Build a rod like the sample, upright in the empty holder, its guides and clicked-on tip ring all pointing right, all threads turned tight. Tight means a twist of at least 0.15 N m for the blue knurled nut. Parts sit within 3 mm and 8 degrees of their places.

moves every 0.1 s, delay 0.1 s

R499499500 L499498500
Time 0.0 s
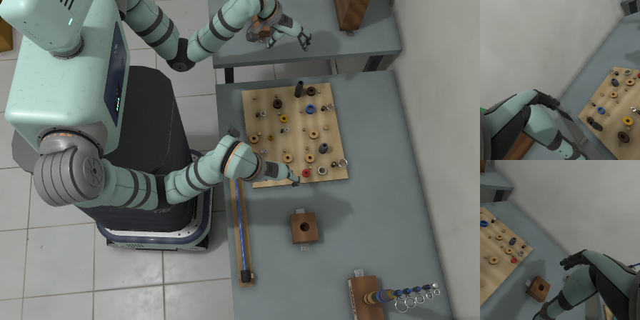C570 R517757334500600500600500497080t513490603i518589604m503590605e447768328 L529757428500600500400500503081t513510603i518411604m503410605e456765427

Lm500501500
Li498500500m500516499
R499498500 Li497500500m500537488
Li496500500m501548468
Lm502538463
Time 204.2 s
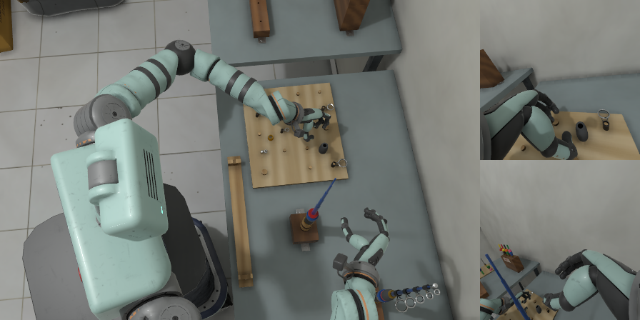C570 R557723303472550582595500533037t513514604i518564605m504565605e513708194 L555804384533587464426500432023t513486591i513436592m505463562e457758416

hold
hold
hold
hold
hold
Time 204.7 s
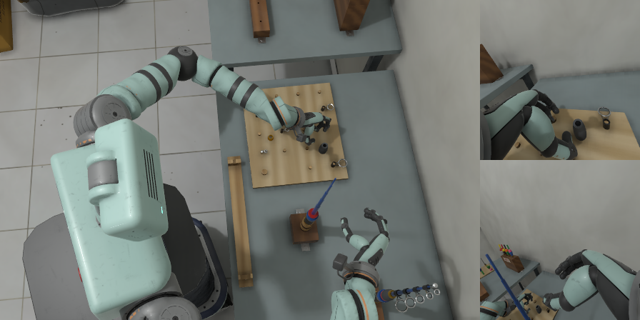C570 R557723303472550582595500533037t513514604i518564605m504565605e513708194 L556806383533588465427500431023t513486591i513436592m505463562e457759416

L500498500
hold
hold
hold
L502506497e505502495
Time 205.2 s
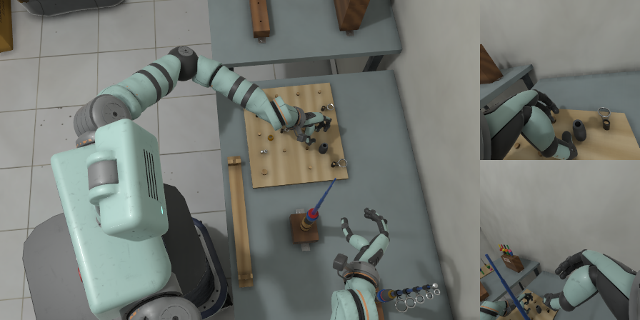C570 R557723303472550582595500533037t513514604i518564605m504565605e513708194 L556806383533588465427500431023t513486591i513436592m505463562e458759416

L505514493e508506490
L507518492e509510488
L507520492t500497500i500503500e509511486
L506518493t500498499i500502499
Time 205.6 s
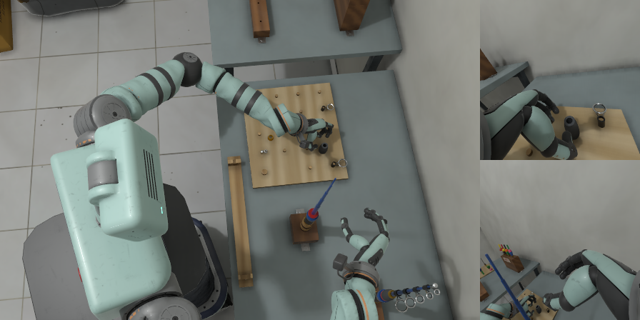C570 R557723303472550582595500533037t513514604i518564605m504565605e513708194 L559814380533588465427500431023t513485591i513437592m505463562e461762411

L505514494t501496499i501504499m500500498
L502508497t500499500i500501500m500500501
Lt500499500i500502500m500501500
Li500500501m500500502
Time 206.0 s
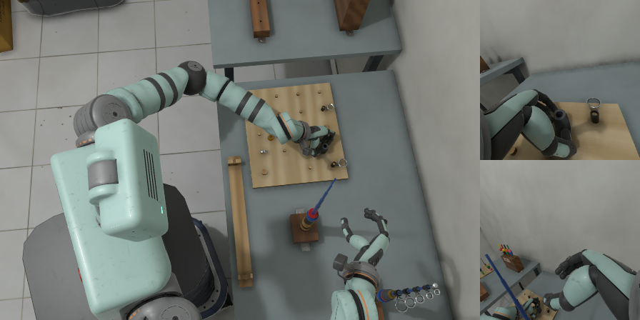C570 R557723303472550582595500533037t513514604i518564605m504565605e513708194 L561818378533588465427500431018t513483590i514440591m505463562e463765408

Lt500499500i500502500m500501500
Lt501497499i501504499m500500498
Lt501496500i501505500m500500501
Lt501496500i501505500m500500501
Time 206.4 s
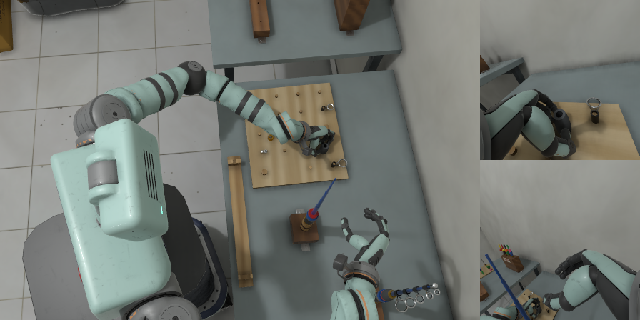C570 R557723303472550582595500533037t513514604i518564605m504565605e513708194 L561818378533588465427500431014t514480590i515443591m505464561e463765408

Lt501497501i500503501
Lt500501500i499500500
Lt500500499i500502499m500500499
L499499500t500498499i501503498m500500497
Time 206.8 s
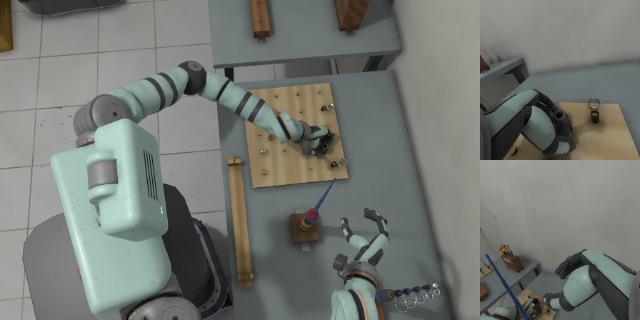C570 R557723303472550582595500533037t513514604i518564605m504565605e513708194 L561818378533588465427500431013t514480590i514444592m505464563e463765408

hold
Lt500496499i501504499m500500497
Li500504499m500500497
hold
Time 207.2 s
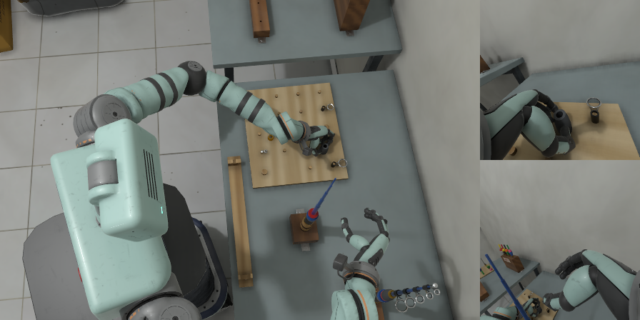C570 R557723303472550582595500533037t513514604i518564605m504565605e513708194 L561818378533588465427500431011t515478590i515445591m505464559e463765408

Lm500500497
hold
hold
Lm500499498
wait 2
L498496500
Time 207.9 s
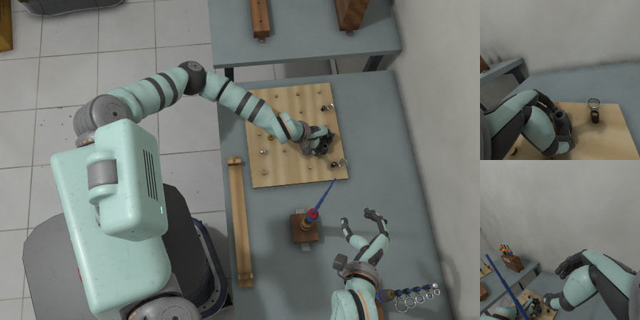C570 R557723303472550582595500533037t513514604i518564605m504565605e513708194 L561818378533588465427500431011t515478590i514445592m505463555e463765408

L498491500
L499483499
L498476498
L495465491500501500500
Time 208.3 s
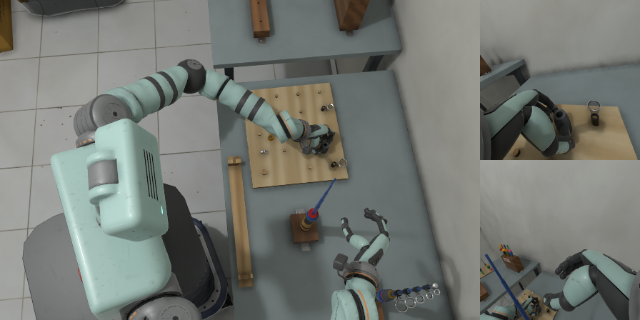C570 R557723303472550582595500533037t513514604i518564605m504565605e513708194 L561813378533588465427500431011t515478590i514445592m505463555e462762410

L492456485500503500500e504481509
L491452482500506500500e505477510
L491450481500508500500e505476509
L491449481499509500500e506475507
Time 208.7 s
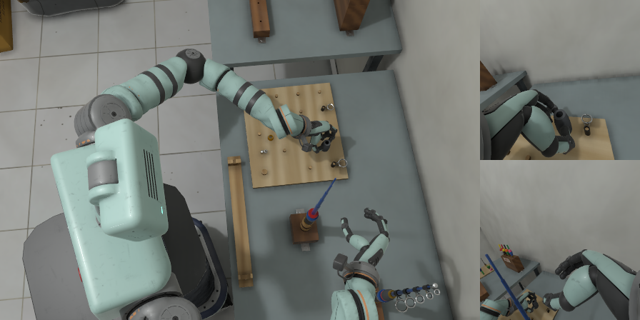C570 R557723303472550582595500533037t513514604i518564605m504565605e513708194 L558795371531588463423500436011t515478590i514445592m505463554e464753414

L491448481499510500500e506473506
L490448480500510500500
L490449480500510501500
L491449480500510501500
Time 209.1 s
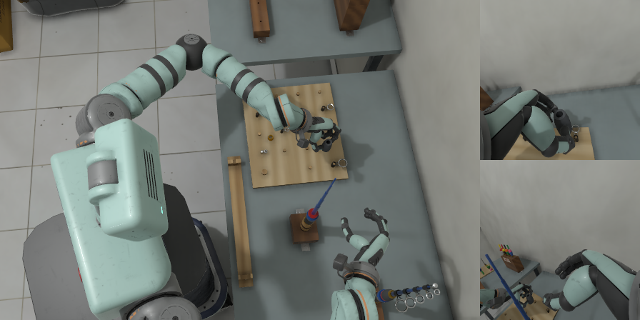C570 R557723303472550582595500533037t513514604i518564605m504565605e513708194 L554773362526588459415501447011t515478590i514445592m505463554e466741417

L492449480500510500500
L491448480499510500500
L491449480499509500500
L491449479500509500500
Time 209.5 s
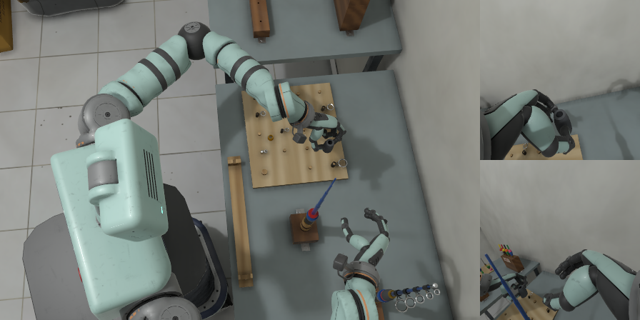C570 R557723303472550582595500533037t513514604i518564605m504565605e513708194 L551751353519587455408500461011t515478590i514445592m505463554e470729415

L491449478500510500500
L492450479499510500500
L492450479500510500500
L491450479500509500500
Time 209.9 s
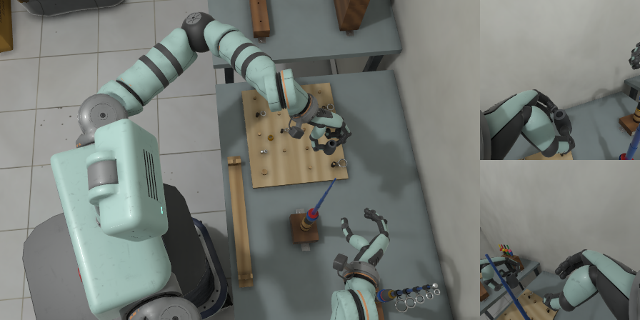C570 R557723303472550582595500533037t513514604i518564605m504565605e513708194 L548729344512587453403500474011t515478590i514445592m505463554e474716411

L491450478500509500500t498498499i501505498
L491450478499510500500
L492451477499510500500
L493457472500509499500
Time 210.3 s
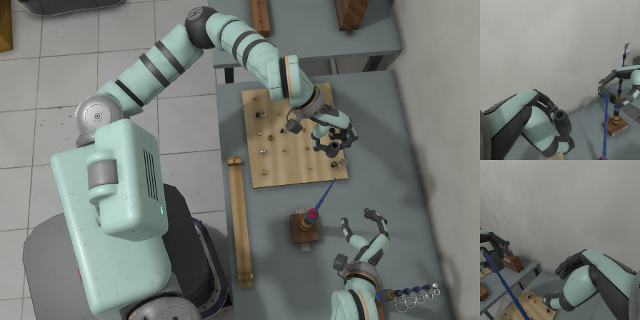C570 R557723303472550582595500533037t513514604i518564605m504565605e513708194 L545710335506588452401500487011t514478590i515445592m505463554e477706405

L495467466500507499500
L497482468499505500500
L499496475
L499501487
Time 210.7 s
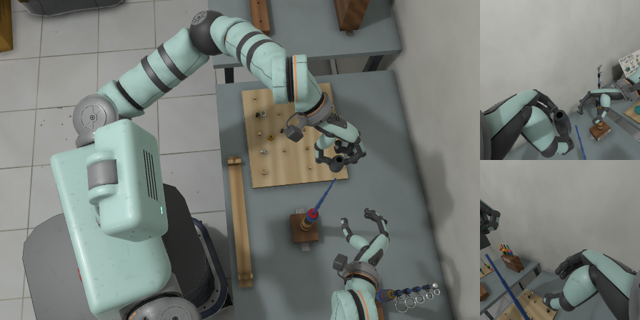C570 R557723303472550582595500533037t513514604i518564605m504565605e513708194 L543696320500587452400499499011t513478590i515445592m505463554e483696393

hold
hold
hold
hold
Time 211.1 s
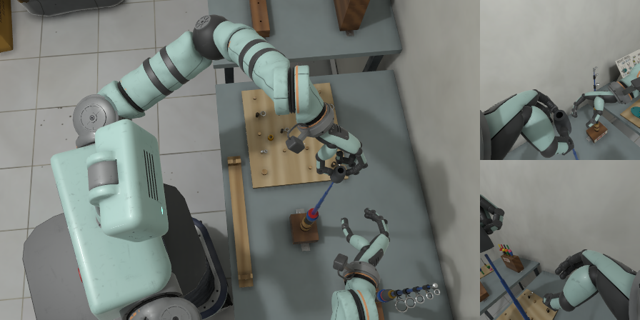C570 R557723303472550582595500533037t513514604i518564605m504565605e513708194 L543697318500587451400500499011t513478590i515445592m505463554e483696392

hold
L499507499
L499518499
L499531500
